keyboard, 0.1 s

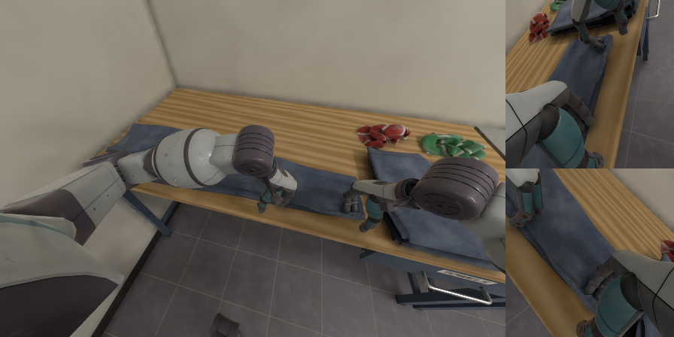R 317 487 219, 2 97 -24, -9 24 97, 50, tips 21 23 153, 30 93 155, 6 93 154. L 61 488 259, -23 97 -13, -83 -26 -49, 51, tips 22 -22 153, 30 -93 155, 6 -94 155. Base. Head 25 50. Camera 1319, 0 77 64, 100 0 0

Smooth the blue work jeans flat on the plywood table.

R> z3 L> a5 w2 x1
